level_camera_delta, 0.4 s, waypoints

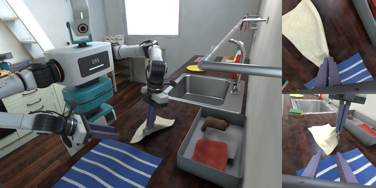R -142 442 547, 74 53 41, 48 0 -88, 43. L 13 449 593, -16 98 -8, 54 2 -84, 4. Base. Camera 1444, -3 44 90, 100 6 0

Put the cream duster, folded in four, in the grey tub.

R505502501500498500500 L490475548493526507498 B500500500
